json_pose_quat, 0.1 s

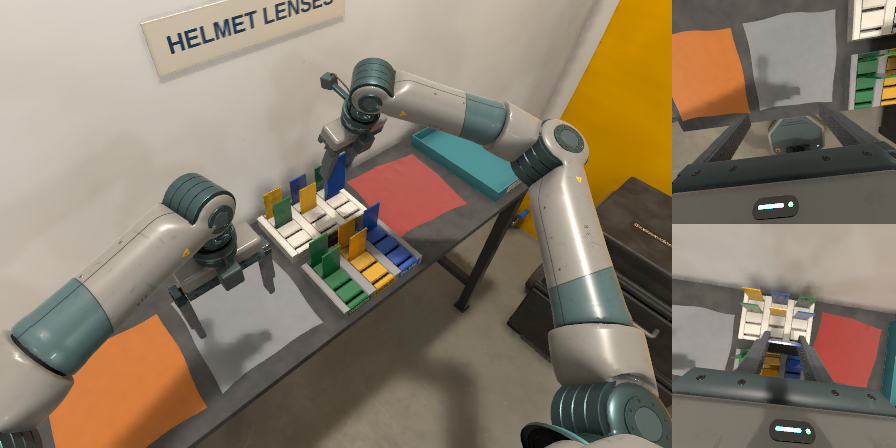R 717 -304 226, 36 -1 -93, 0 -100 1, 51. L 577 42 188, 0 0 -100, 0 -100 0, 128. Base. Camera 195 137 829, 50 -42 -76, -64 -77 1
{"right": {"position": [0.717, -0.304, 0.226], "rotation": [0.003, 0.983, -0.001, 0.182], "gripper": 0.051}, "left": {"position": [0.577, 0.042, 0.188], "rotation": [0.001, -1.000, 0.000, 0.001], "gripper": 0.128}, "base": [0.000, 0.000, 0.000]}

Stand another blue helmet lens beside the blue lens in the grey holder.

{"right": {"position": [0.665, -0.332, 0.226], "rotation": [0.002, 0.984, -0.001, 0.177], "gripper": 0.047}, "left": {"position": [0.577, 0.041, 0.188]}}
